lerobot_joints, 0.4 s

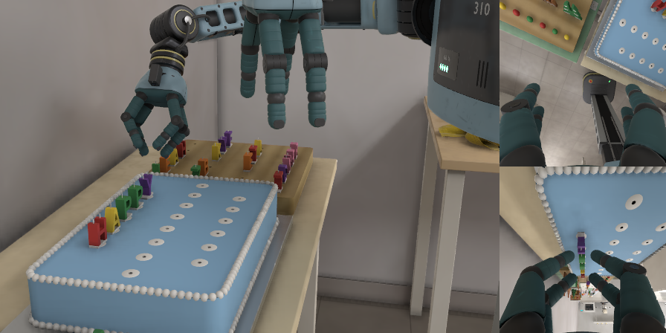R joints 83 60 -87 92 -71 57 49, 559 -199 1019, 24 54 -81, -92 40 0, 21, tips 18 -18 131, 19 18 131, -19 16 130, -19 -17 130. L joints 130 50 -109 100 -64 98 -42, 452 225 1185, 0 0 -100, 0 -100 0, 112, tips 19 66 131, 19 -66 131, -19 -66 131, -19 66 131. Torso joints 747. Base. Camera 603 815 1314, -19 -93 -31, -98 20 1
{"right_j1.pos": 83.1, "right_j2.pos": 59.6, "right_j3.pos": -87.4, "right_j4.pos": 92.3, "right_j5.pos": -71.2, "right_j6.pos": 57.3, "right_j7.pos": 49.1, "right_grip.pos": 19, "right_thumb_x.pos": 18.1, "right_thumb_y.pos": -18.5, "right_thumb_z.pos": 130.6, "right_index_x.pos": 18.6, "right_index_y.pos": 18.4, "right_index_z.pos": 131.0, "right_middle_x.pos": -18.6, "right_middle_y.pos": 16.5, "right_middle_z.pos": 130.2, "right_ring_x.pos": -18.6, "right_ring_y.pos": -16.6, "right_ring_z.pos": 130.0, "left_j1.pos": 129.6, "left_j2.pos": 50.0, "left_j3.pos": -109.2, "left_j4.pos": 100.1, "left_j5.pos": -63.6, "left_j6.pos": 97.6, "left_j7.pos": -42.4, "left_grip.pos": 100, "left_thumb_x.pos": 18.6, "left_thumb_y.pos": 66.1, "left_thumb_z.pos": 131.0, "left_index_x.pos": 18.6, "left_index_y.pos": -66.1, "left_index_z.pos": 131.0, "left_middle_x.pos": -18.6, "left_middle_y.pos": -66.1, "left_middle_z.pos": 131.0, "left_ring_x.pos": -18.6, "left_ring_y.pos": 66.1, "left_ring_z.pos": 131.0, "t1.pos": 747.2, "forward.pos": 0.0, "left.pos": 0.0, "turn_left.pos": 0.0}

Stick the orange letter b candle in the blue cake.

{"right_j1.pos": 79.4, "right_j2.pos": 76.8, "right_j3.pos": -85.2, "right_j4.pos": 98.0, "right_j5.pos": -64.6, "right_j6.pos": 60.9, "right_j7.pos": 35.9, "right_grip.pos": 20, "right_thumb_x.pos": 18.1, "right_thumb_y.pos": -19.6, "right_thumb_z.pos": 131.1, "right_index_x.pos": 18.6, "right_index_y.pos": 19.2, "right_index_z.pos": 131.0, "right_middle_x.pos": -18.6, "right_middle_y.pos": 19.0, "right_middle_z.pos": 130.7, "right_ring_x.pos": -18.6, "right_ring_y.pos": -18.2, "right_ring_z.pos": 130.3, "left_j1.pos": 129.5, "left_j2.pos": 50.0, "left_j3.pos": -109.2, "left_j4.pos": 100.0, "left_j5.pos": -63.7, "left_j6.pos": 97.6, "left_j7.pos": -42.4, "left_grip.pos": 100, "left_thumb_x.pos": 18.6, "left_thumb_y.pos": 66.1, "left_thumb_z.pos": 131.0, "left_index_x.pos": 18.6, "left_index_y.pos": -66.1, "left_index_z.pos": 131.0, "left_middle_x.pos": -18.6, "left_middle_y.pos": -66.1, "left_middle_z.pos": 131.0, "left_ring_x.pos": -18.6, "left_ring_y.pos": 66.1, "left_ring_z.pos": 131.0, "t1.pos": 747.2, "forward.pos": -0.1, "left.pos": -0.1, "turn_left.pos": 0.0}
